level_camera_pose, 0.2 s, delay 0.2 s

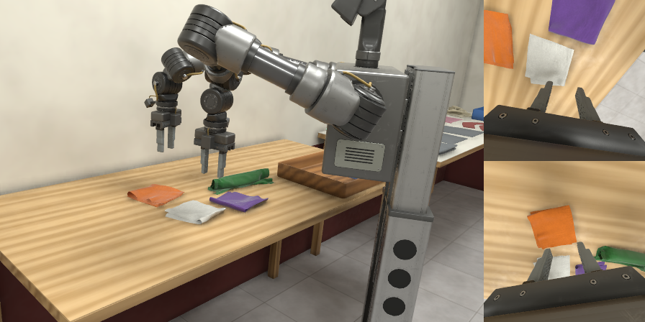R -224 382 1413, 0 100 0, 41 0 91, 49. L -58 398 1231, -1 100 1, 86 1 -50, 45. Base. Camera 1346, 2 28 96, 100 -7 0
R444595603500600500541500591049 L485599558499600501586501450045 B500500500

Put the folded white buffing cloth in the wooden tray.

L485612559496600502586504449045
